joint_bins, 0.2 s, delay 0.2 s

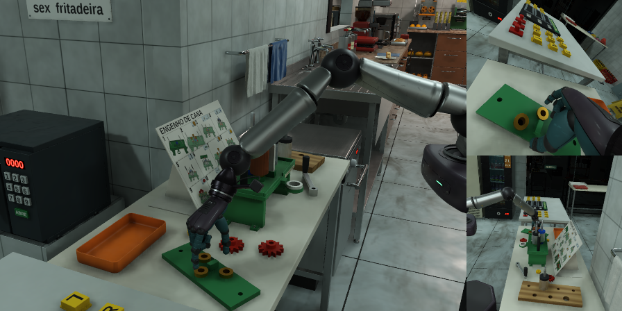R joints 7 73 30 62 5 27 -50, 696 188 794, -11 8 -99, 70 71 -2, 51, tips 15 2 124, 15 94 125, 6 44 74, -10 40 66, -22 39 60. Torso joints 692. Base. Camera 591 1088 1380, 6 -94 -34, -100 -7 1

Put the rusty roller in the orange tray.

144 111 132 147 129 128 125 60 128 134 128 128 122 128 128 128 128 128 128 128 128 128 128 128 128 128 128
